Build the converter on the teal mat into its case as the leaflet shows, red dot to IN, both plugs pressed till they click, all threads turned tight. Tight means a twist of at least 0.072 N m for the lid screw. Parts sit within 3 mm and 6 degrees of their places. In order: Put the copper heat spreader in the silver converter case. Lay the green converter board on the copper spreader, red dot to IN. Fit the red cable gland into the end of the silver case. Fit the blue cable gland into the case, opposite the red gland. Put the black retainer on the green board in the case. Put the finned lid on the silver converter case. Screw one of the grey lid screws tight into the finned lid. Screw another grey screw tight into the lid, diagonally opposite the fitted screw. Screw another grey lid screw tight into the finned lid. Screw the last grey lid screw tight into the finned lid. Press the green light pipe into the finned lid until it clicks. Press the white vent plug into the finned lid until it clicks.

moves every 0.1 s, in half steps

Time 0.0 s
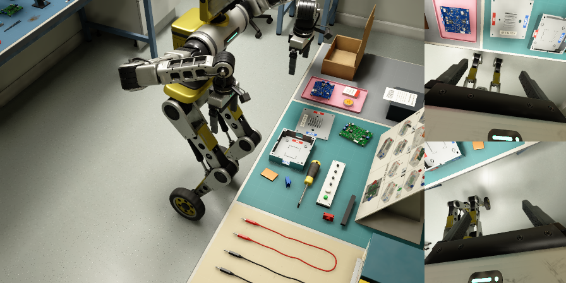C545 R508738511500600500448500414110e439701522 L576733577500600500448500414110e589689647

hold
R500496500 L500496500
R500486500e500486500 L500486500e500486500
R500472500e500472500 L500472500e500472500
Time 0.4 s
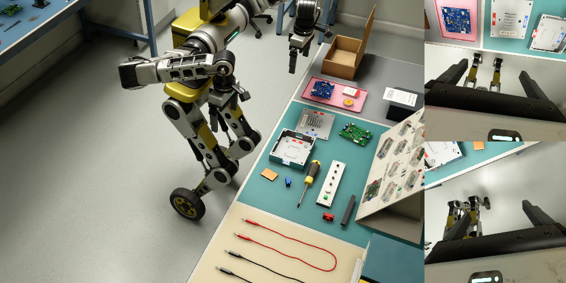C545 R509736510500600500448500414110e439699522 L576730577500600500448500414110e589688647

R500462500e500462500 L500462500e500462500
R500452500e501454502 L500452500e497458499
R500450500e501454502 L500450500e497456499
R500456500e500458500 L500456500e500458500
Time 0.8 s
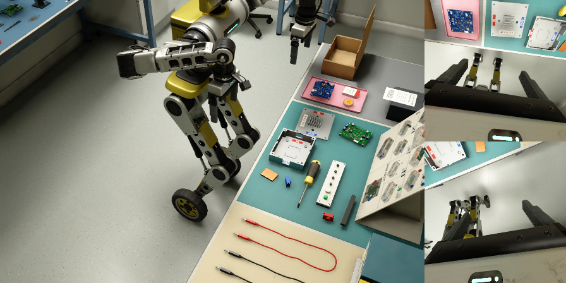C545 R508726511500600500448500414110e440690522 L576720577500600500448500414110e589679647

R500458500e500458500 L500458500e500458500
R500458500e500458500 L500458500e500458500
R500458500e500458500 L500460500e500458500
R500460500e500460500 L500460500e500460500
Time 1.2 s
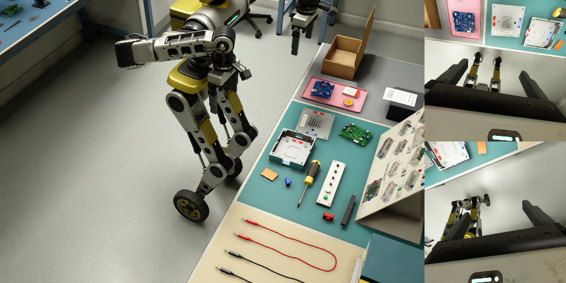C545 R508717511500600500448500414110e440681522 L577711577500600500448500414110e589670647

R500462500e500460500 L500462500e500462500
R500464500e500462500 L500462500e500462500
R500462500e500462500 L500462500e500462500
R500464500e499464498 L500464500e500462500
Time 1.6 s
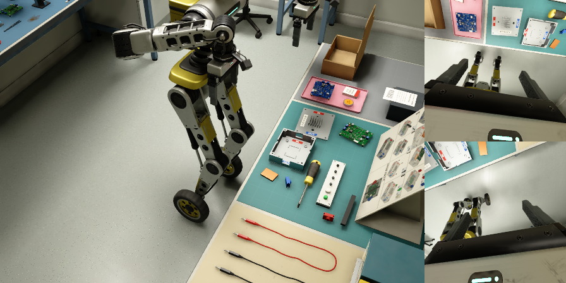C545 R508708511500600500448500414110e440672522 L577703577500600500448500414110e589661647

R500462500e500462500 L500464500e500462500
R500466500e499464498 L500468500e502464499
R500476500e498472496 L500476500e504468500
hold
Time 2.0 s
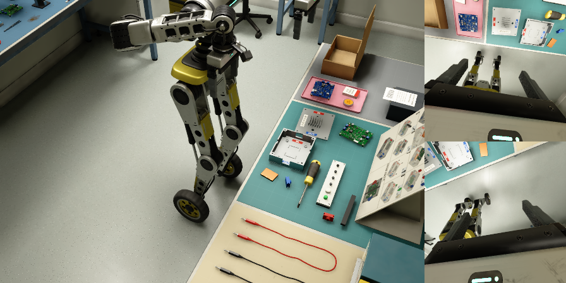C545 R508702511500600500448500414110e439665522 L576697577500600500448500414110e589653647

hold
L500500500
hold
hold
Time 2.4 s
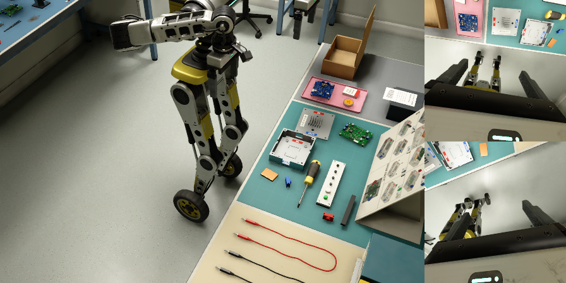C545 R508703511500600500448500414110e439665522 L576697577500600500448500414110e589653647

hold
B500500496
B500500490
B500500482
B500500474
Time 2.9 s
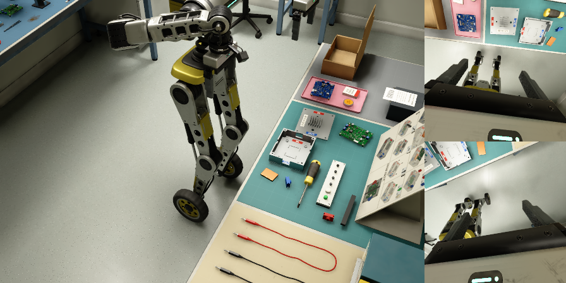C545 R505703510500600500446500416110e436665523 L575697575500600500446500416110e590653645

B500500467
L499500498 B500500460
B500500454
R497500499 B500500447
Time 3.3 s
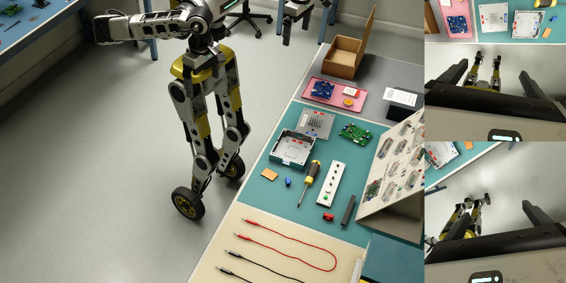C545 R490703510500600500437500423110e423665531 L567697566500600500436500423110e590653633

B500500442
B500500436
B500500432
B500500428
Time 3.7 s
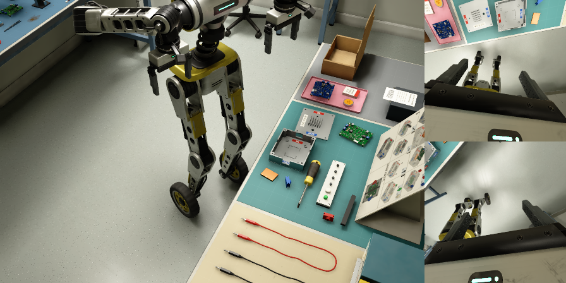C545 R466703513500600500423500436110e405665546 L553697553500600500423500436110e588653615

B500500424
R498498501 L497498499 B500500421
B500500419
B500500417
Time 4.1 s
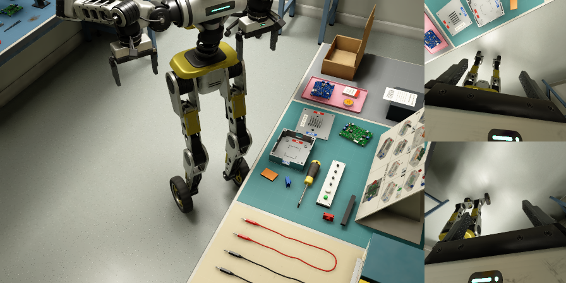C545 R438702522500600500410500456110e386665569 L532696541500600500410500456110e580653593

B500500416
B500500416
B500500417
B500500419
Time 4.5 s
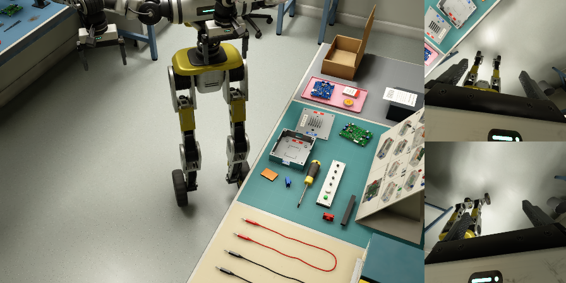C545 R412702540500600500402500480110e373665599 L507696535500600500402500480110e567653573

B500500420
B500500423
B500500426
B500500430
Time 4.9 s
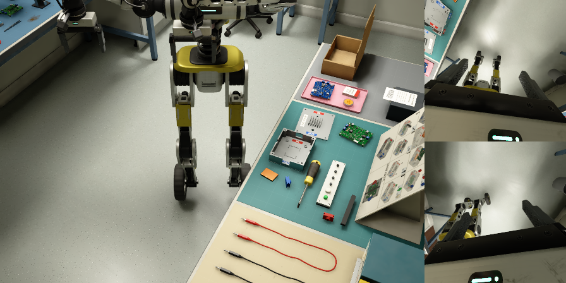C545 R392702562500600500400500504110e368665628 L483696534500600500400500504110e550653557

B500500434
L502500499 B500500439
R502500499 B500500444
B500500450
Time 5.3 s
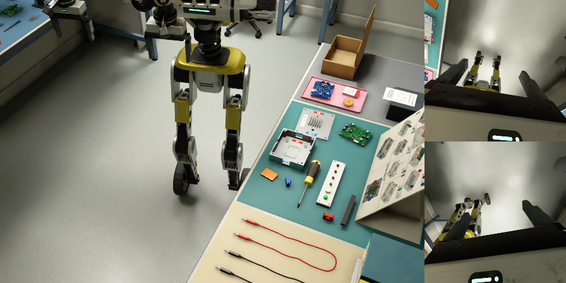C545 R380702582500600500403500522110e369665651 L464696538500600500403500522110e535653548

B500500457
B500500464
L502500499 B500500471
B500500478
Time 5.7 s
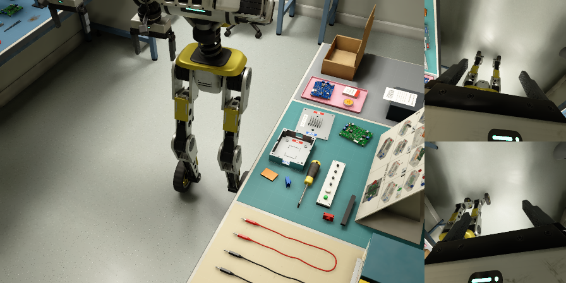C545 R375702595500600500406500533110e372665665 L454696542500600500406500533110e525653544

R501500497 B500500486
L502500499 B500500493
B503500498
B509500501
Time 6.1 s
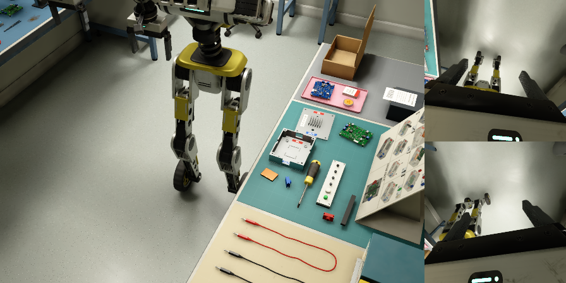C545 R374702598500600500407500536110e373665668 L451696543500600500407500536110e523653542

B517500502
B525500501
L499502498 B533500501
B540500502
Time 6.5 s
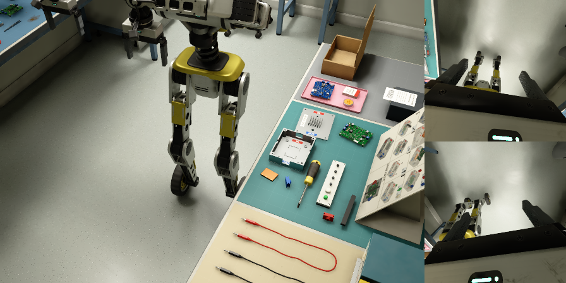C545 R371702590500600500407500535110e369665658 L449696535500600500407500536110e519653533

B547500503
B553500503
B558500503
B562500503
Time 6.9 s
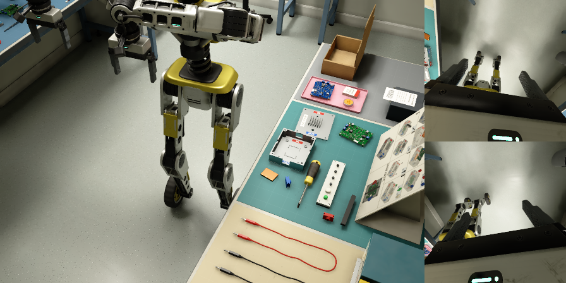C545 R363702566500600500406500535110e361665636 L441696512500600500406500535110e512653512

B566500503
B569501503
B570501504
B571500504
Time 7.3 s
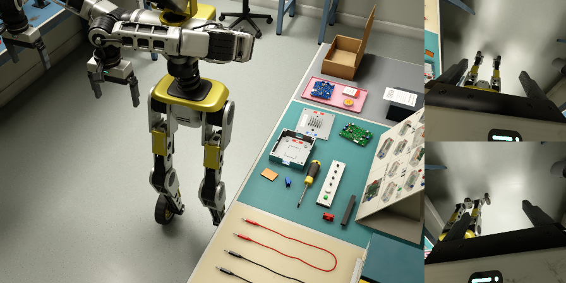C545 R353702537500600500406500534110e350665607 L432697483500600500406500534110e503653485

B571500504
B570500503
B567500503
B564500504
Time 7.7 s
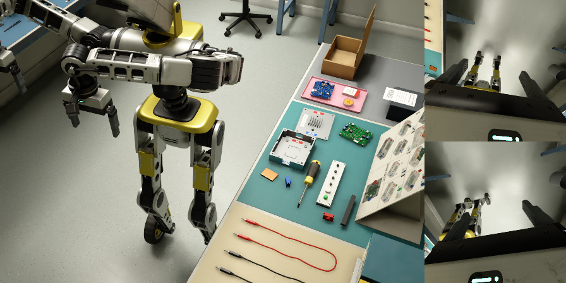C545 R344702510500600500406500533110e340665577 L424697458500600500406500533110e494653456

B561500504
B556500503
B551500502
B544501502
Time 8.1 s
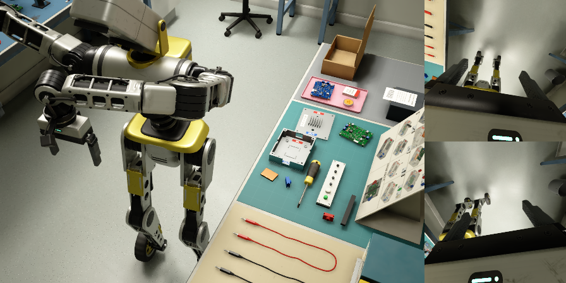C545 R335702482500600500405500532110e331665552 L415697430500600500405500532110e487653433

B538501502
B530500502
B523499501
B515500501
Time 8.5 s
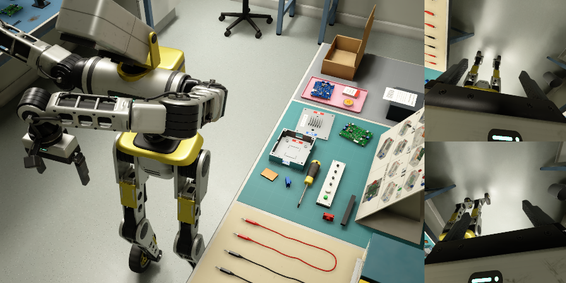C545 R331702468500600500405500531110e327665538 L411697417500600500405500531110e483653420

hold
B501500504
B499500511
B500500521
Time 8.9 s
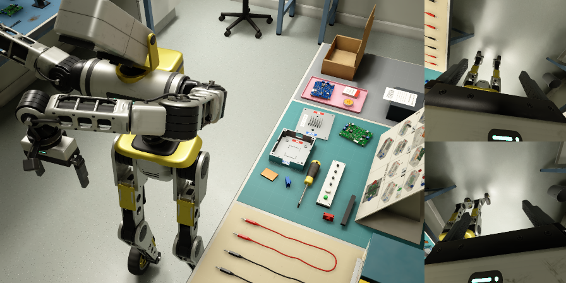C545 R331702466500600500405500530110e326665535 L412696416500600500405500530110e484653419

B500500530
R503500496 B501500539
L502500499 B500500547
B500500555
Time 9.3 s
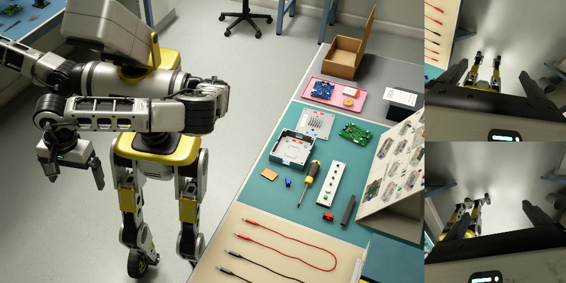C545 R337702452500600500402500519110e324664521 L423697412500600500402500519110e494653424

L502500499 B500500562
B501500568
R501500497 B500500572
B500500576
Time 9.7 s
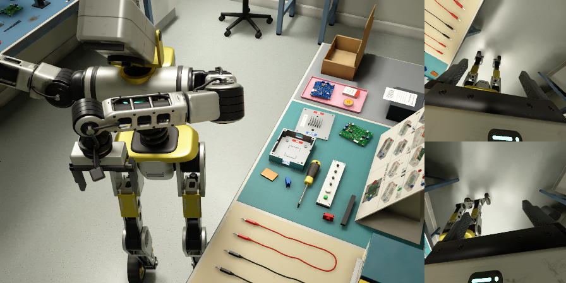C545 R351702431500600500400500499110e324664496 L444697408500600500400500499110e510653434

B500500579
B500500581
L502500499 B500500581
B500500581
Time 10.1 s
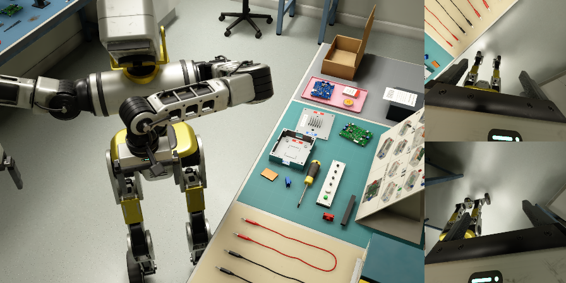C545 R373702409500600500403500475110e331664466 L468697410500600500403500475110e526653452

B500500579
B500500576
L498500501 B500500572
B500500567
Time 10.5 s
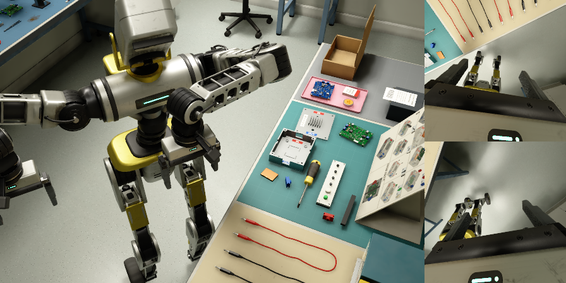C545 R395702396500600500410500455110e345664440 L488697416500600500410500456110e538653471

B500500561
B500500554
R498500501 B500500546
B500500538
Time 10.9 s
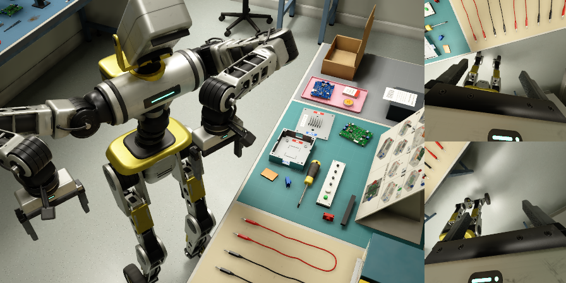C545 R418702388500600500421500439110e357664424 L505697426500600500421500439110e543653486

B500500529
L499500498 B500500520
R497500499 B500500511
L497500499
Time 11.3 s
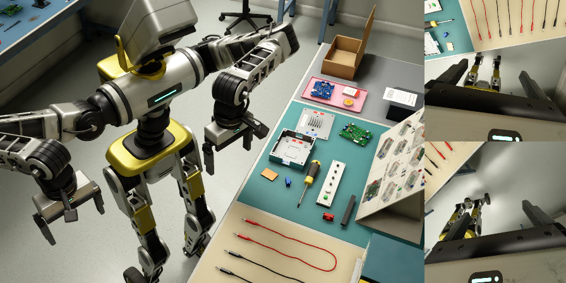C545 R426702386500600500425500434110e363664418 L511696430500600500425500434110e544653493

hold
hold
hold
hold
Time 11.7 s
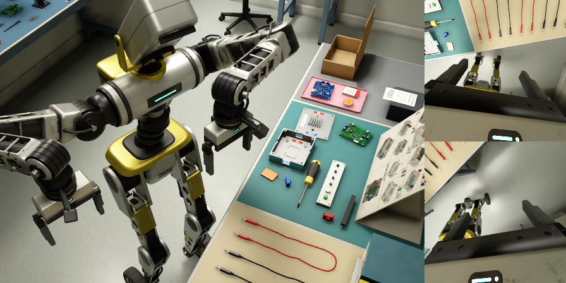C545 R425702386500600500425500434110e363665418 L510696430500600500425500434110e544653492

L504510509500500500460
L512524521500498500460
L524546540500496500460
L532564558500496500474
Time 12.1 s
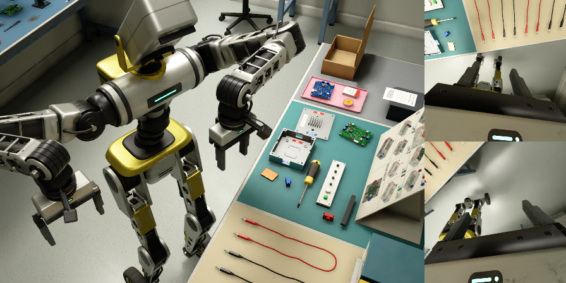C545 R425702386500600500425500434110e363665418 L514704436500600500426500433051e549655496

L536572565500496500500
L536572565500494500500e550526558
L536574565e544526559
L538572564501496502500
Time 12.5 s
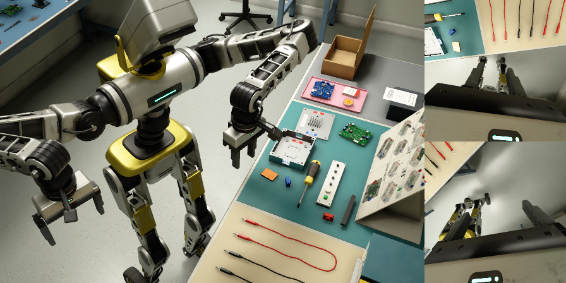C545 R425702386500600500425500434110e363665418 L522720450500600500428500430048e560661509

L537572562501494502500
L535574563502494499500
L535574563502496499500
L535572563500496500500
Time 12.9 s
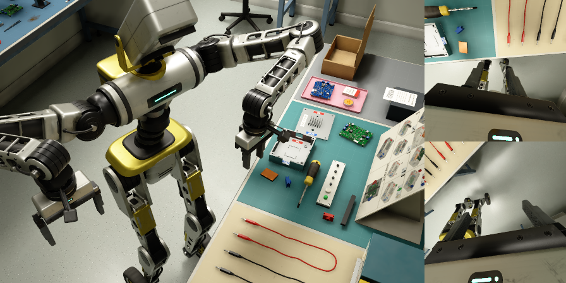C545 R425702386500600500425500434110e363665418 L529734462500600500431500428048e568670522

L536574565500494500500e521538566
L535574563e516538565
L534574561500496500500e511540564
L537574562500494500500e505542566
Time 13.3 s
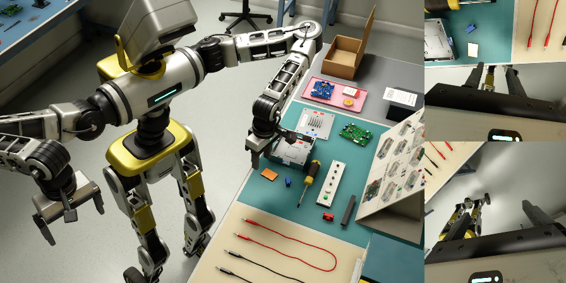C545 R425702386500600500425500434110e363664418 L537752477500600500434500425048e572678536

L537574562502494499500e503540570
L534574561500496500500e497538566
L531570554500496500500
L526564550500496500500
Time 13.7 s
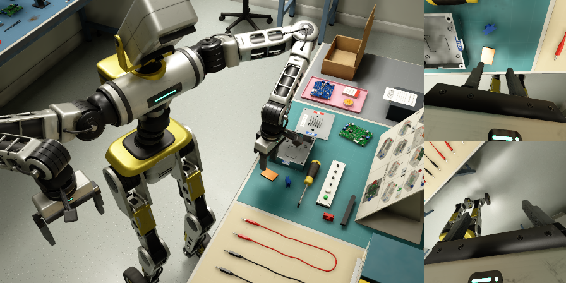C545 R426702386500600500425500434110e363664418 L544766488499600500436499423048e572687551

L518550533
L511530519501498497500
L505514506
L501504502
